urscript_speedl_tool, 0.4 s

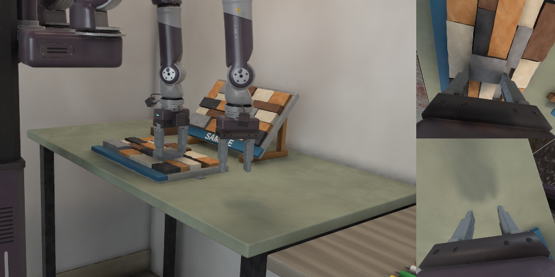R 82 333 1206, 0 100 0, -97 0 -26, 52. L -90 360 1442, 1 100 -1, 78 0 63, 68. Base. Camera 413, 1 22 98, 100 -5 0

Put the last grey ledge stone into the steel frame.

speedl(in_tool([0.000, 0.000, 0.000, 0.00, 0.00, 0.00]), a=5) # right
rq_move(113) # right
speedl(in_tool([-0.002, 0.001, 0.020, 0.00, 0.00, 0.00]), a=5) # left
rq_move(121) # left
set_base([0.000, 0.000, 0.000])
